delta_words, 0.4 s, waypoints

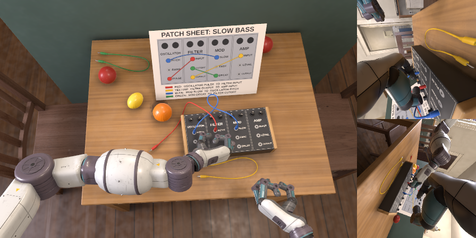R 310 985 156, 24 34 91, -97 0 25, 12, tips 24 36 134, 26 81 136, 9 54 92. L 135 1056 334, 9 49 86, -99 -1 11, 12, tips 24 -35 133, 26 -81 135, 9 -55 93. Base. Camera 1154, 0 94 35, 100 0 0

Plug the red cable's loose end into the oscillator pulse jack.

R left 4 away 2 tipaway 0 close 1t500500500i500500500m500500500 L left 5 up 63 near 30 tipaway 0t500500500i500500500m500500500 B500500500
